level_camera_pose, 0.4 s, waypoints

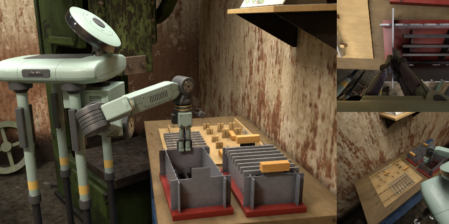R 48 497 1329, 1 100 0, 14 0 -99, 3. Base. Camera 630, -1 26 97, 100 3 0
R512624582501600500514500401003 B500500500

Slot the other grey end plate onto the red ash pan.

R512624582501600500514500401013
